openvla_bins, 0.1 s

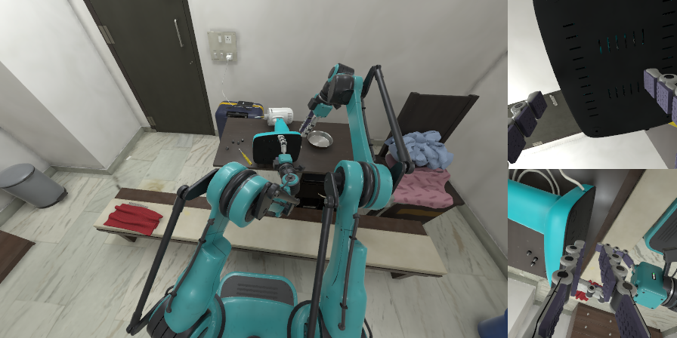R 228 -174 819, -28 57 78, 7 82 -57, 20. L 123 -107 890, -7 -65 76, 0 76 65, 116. Camera 766, 0 -64 -77

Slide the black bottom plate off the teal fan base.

128 128 128 128 128 128 45 128 123 134 128 128 128 255
